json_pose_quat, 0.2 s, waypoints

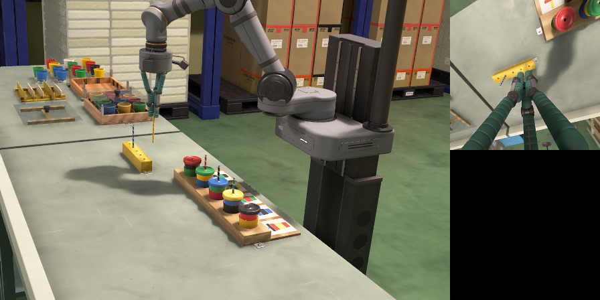R 510 -219 187, 1 0 -100, -34 94 -1, 5. Base. Camera 1111 1427 706, -44 -83 -34, -89 44 6
{"arm": {"position": [0.510, -0.219, 0.187], "rotation": [0.006, -0.174, 0.985, -0.003], "gripper": 0.005}, "base": [0.000, 0.000, 0.000]}

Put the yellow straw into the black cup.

{"arm": {"position": [0.485, -0.169, 0.195], "rotation": [0.002, -0.173, 0.985, 0.000], "gripper": 0.006}}
